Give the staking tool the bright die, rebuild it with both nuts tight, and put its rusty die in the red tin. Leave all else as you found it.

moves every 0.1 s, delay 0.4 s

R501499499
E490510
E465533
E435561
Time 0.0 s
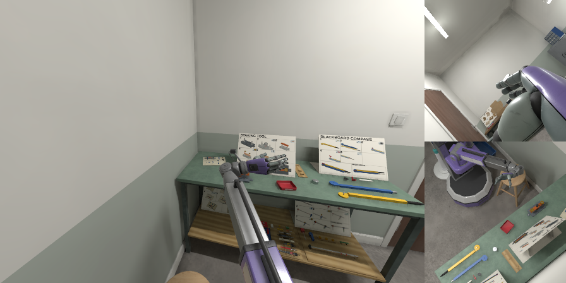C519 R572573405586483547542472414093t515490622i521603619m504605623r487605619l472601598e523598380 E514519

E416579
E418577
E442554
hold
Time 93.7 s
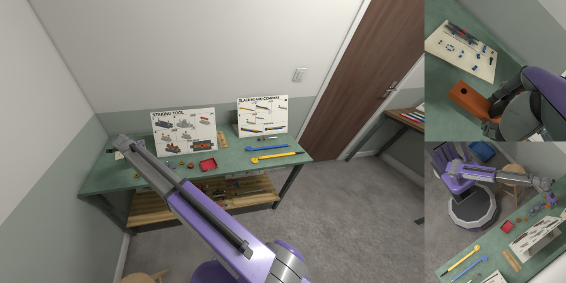C541 R390665403500600500482500598021t515529622i524565623m506565623r492529566l483531557e416616361 E490541

R533497491
R528499493
R520502495
R513504496
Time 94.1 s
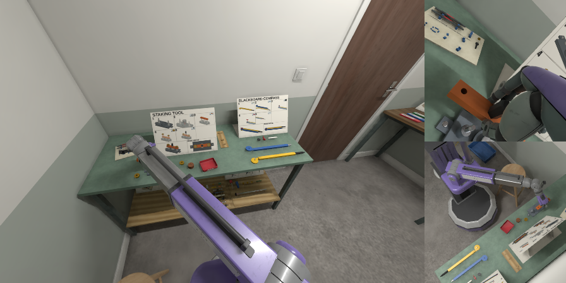C541 R410662398500600500482500598021t515529622i524565623m506565623r492529564l483531556e437614354 E490541

R506503498
hold
R501499500
hold
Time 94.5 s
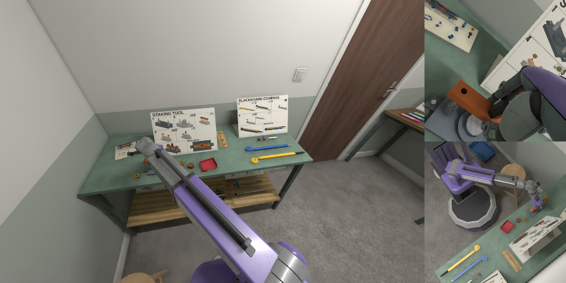C541 R418663396500600500482500598021t515529622i524565623m506565623r492529564l483531556e445615351 E490541

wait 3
R500499499500499500500
R500501499501498500500
R500503500
R501504500
R501504500
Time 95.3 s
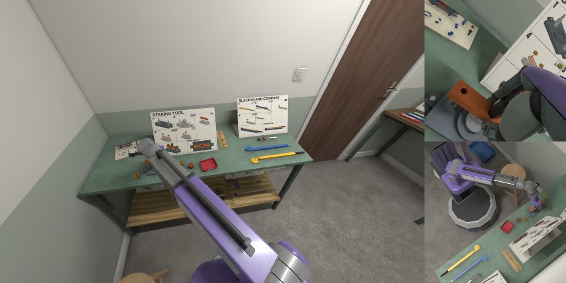C541 R418664396500600500482500598021t515529622i524565623m506565623r492529564l483531556e445615351 E490541

R501503499
R501504499
R501504499
R501504499
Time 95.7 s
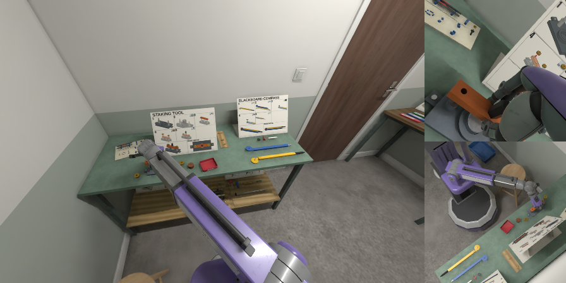C541 R418666396500600500481500598021t515529622i524565623m506565623r492529564l483531556e445617351 E490541

R501504500
R501504500
R501498500
hold
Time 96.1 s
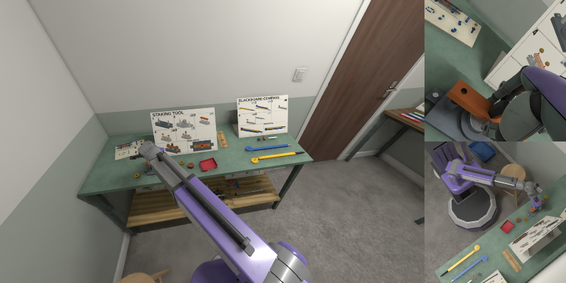C541 R418669396500600500481500598021t515529622i524565623m506565623r492529564l483531556e445619351 E490541

hold
hold
hold
hold
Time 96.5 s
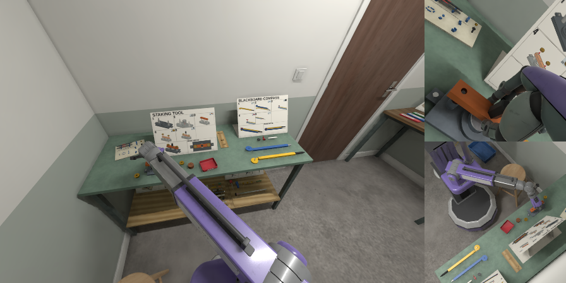C541 R418669396500600500481500598021t515529622i524565623m506565623r492529564l483531556e445619351 E490541

hold
R501501500
R501503500
R501505499
R501498500
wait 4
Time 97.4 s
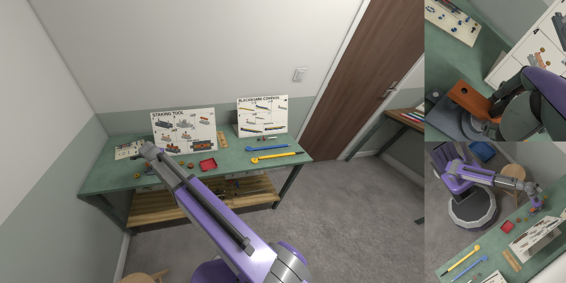C541 R418669396500600501481499598021t515529621i524565623m506565622r492529564l483531556e445620352 E490541

hold
R501499499
Rt501520493
R501500499
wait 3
R501499500
R501498500
hold
R502497499
R502497498
R501498498
R500499499
R501500500
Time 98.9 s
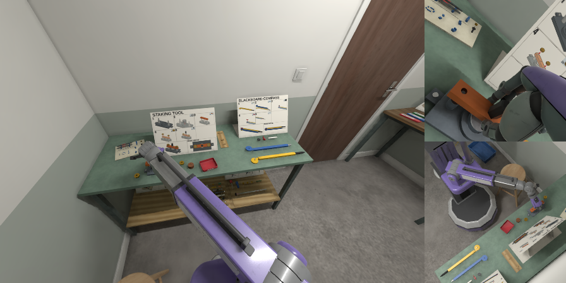C541 R418669396500600500481500598021t515529622i524565623m506565623r492529564l483531556e445619351 E490541

R501500500
R501501499
R501500499
R501500499
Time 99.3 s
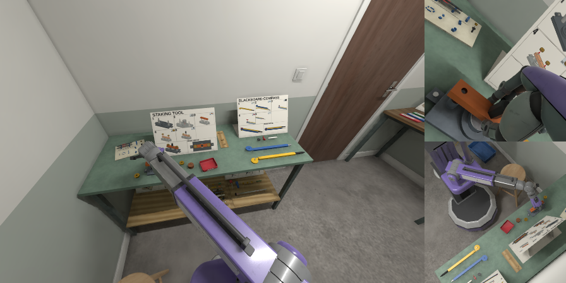C541 R418669396500600500481500598021t515529622i524565623m506565623r492529564l483531556e445619351 E490541

R501500500
R501501500
R501501499
R501501499500500501500
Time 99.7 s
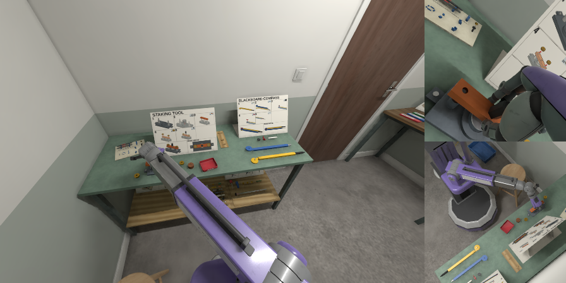C541 R418669396500600500481500598021t515529622i524565623m506565623r492529564l483531556e445620351 E490541

hold
R501501500
hold
R501499500500500501500
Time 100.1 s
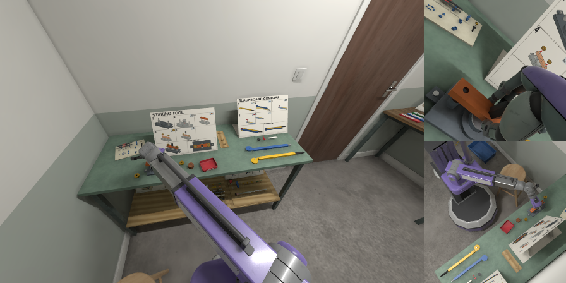C541 R418670396500600501481499598021t515529622i524565623m506565623r492529564l483531556e446620351 E490541

R502497499
R502498499
R501500499
hold
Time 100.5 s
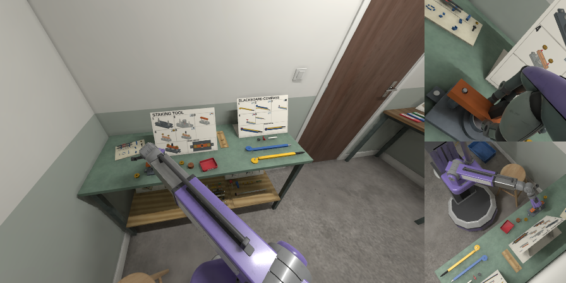C541 R418671396499600500481500598021t515529622i524565623m506565623r492529564l483531556e446621351 E490541

R501500500
R501500500
R501501499
hold
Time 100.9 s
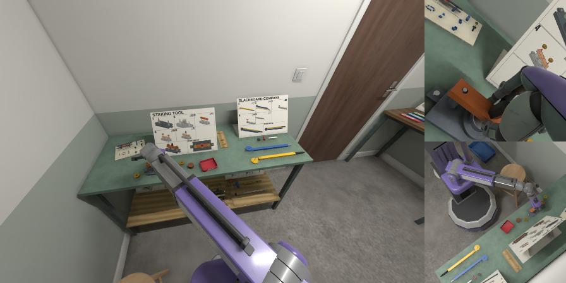C541 R419671396498600500481499598021t515529622i524565623m506565623r492529564l483531556e446621351 E490541

R501500499
R501500500
R501500500
R501500500
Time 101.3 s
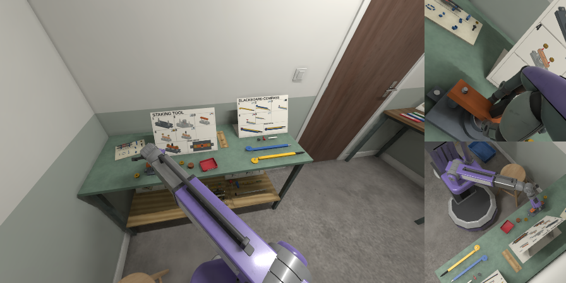C541 R418672396498600500481499598021t515529622i524565623m506565623r492529564l483531556e446622351 E490541

R501500499
R501500499
R501500499
R501500500
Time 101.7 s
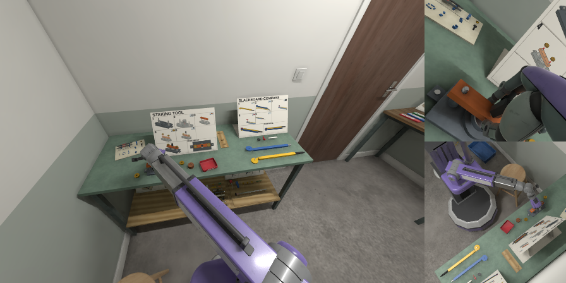C541 R418672396498600500481499598021t515529622i524565623m506565623r492529564l483531556e446622351 E490541

R501501500
hold
hold
hold
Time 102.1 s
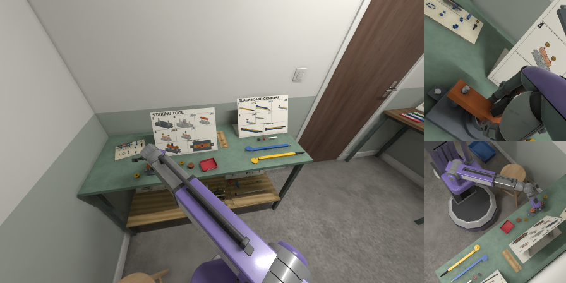C541 R418673396498600500481499598021t515529622i524565623m506565623r492529564l483531556e446623351 E490541

R501501499499501499500
hold
R501500500
R501498500500500501500
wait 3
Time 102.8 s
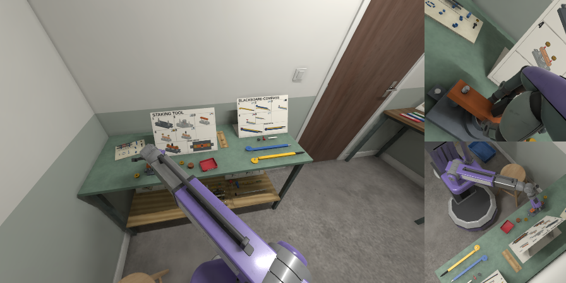C541 R418673396499600500482500598021t515529622i524565623m506565622r492529564l483531556e445623352 E490541

hold
R501499499t500510497i499494499m500495498r500500499
Rt500499500i500499500m500499500r500500501
R501498499i500501500m500501500r499500500
R501497500r500500499
Rt500500499i500501500m500501500r500500499
R501496500t500499500i500501500m500501500
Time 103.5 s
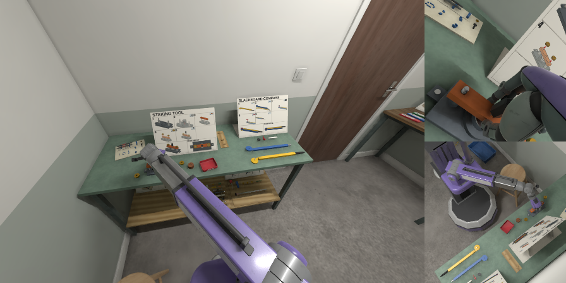C541 R418673396499600500482500598022t515529622i524565623m506565623r492529564l483531556e446622351 E490541

R501489499t500496500i500505500m500505500r500500501
R501481499t500491500i500508500m500508500r500500503l499501504
R501473499t500494500i500508500m500507500r499502509l500500506
R501470500m500505500l500500510
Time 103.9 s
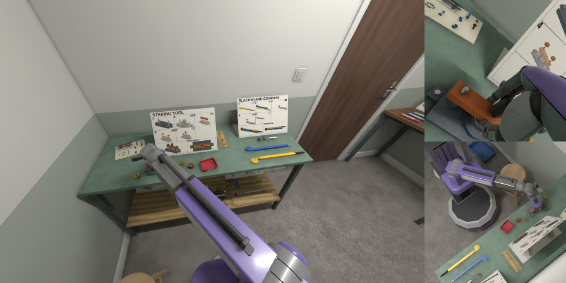C541 R418672396499600500482500598025t515526622i524567623m506567623r492529565l483531557e446622352 E490541

R500472499r500501506l500500506
R497479497r500501504l500501504
R490490492r500501503l500501502
R481500487r500501503l500501505
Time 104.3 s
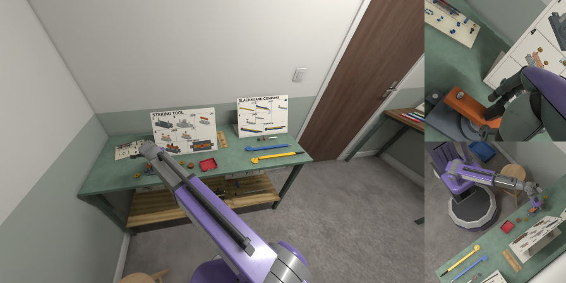C541 R418666396498600500482500598039t515520622i524574623m506573623r492529569l482532560e446617351 E490541

R471510481500500499500
R465517476
R462521474
R462522474
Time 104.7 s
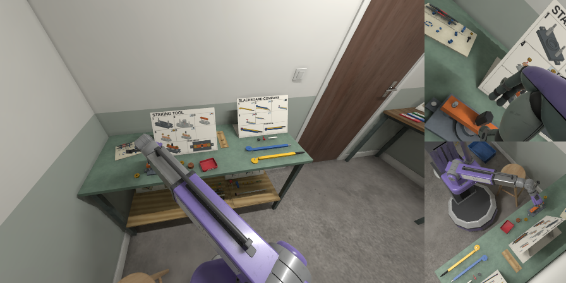C541 R416658394498600500482500598042t515519622i524576623m506576623r491531577l482532567e442610349 E490541

R465520476500500500500
R470517479
R476513483
R482510487500500500500
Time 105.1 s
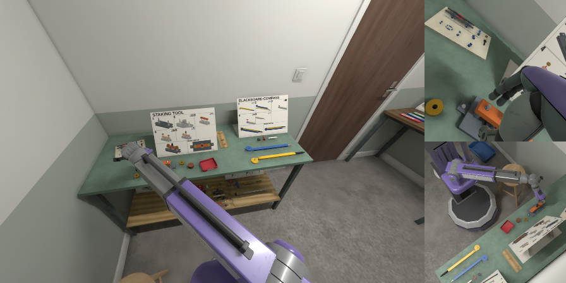C541 R401665385500600500482500598042t515519622i524576623m506576623r492531578l482532570e429617342 E490541

R491505493
R497502497
hold
hold
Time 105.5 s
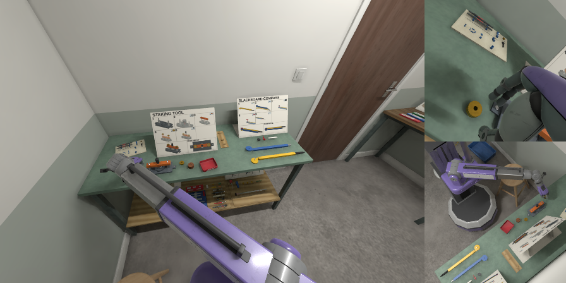C541 R391672378500600500482500598042t515519622i524576623m506576623r492531578l482532570e421621337 E490541

R501504506
R501509512
R500515515
R500518512
R500517507
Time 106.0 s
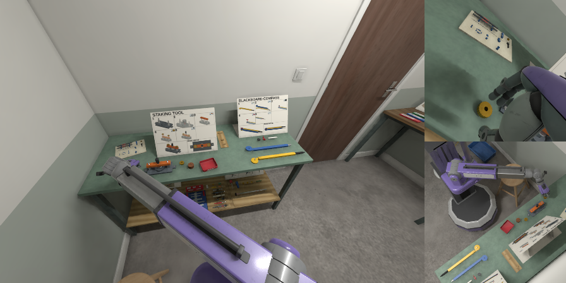C541 R388673376500600500482500598042t515519622i524576623m506576623r492531578l482532570e418623336 E490541

R501514502
R501508500
hold
hold
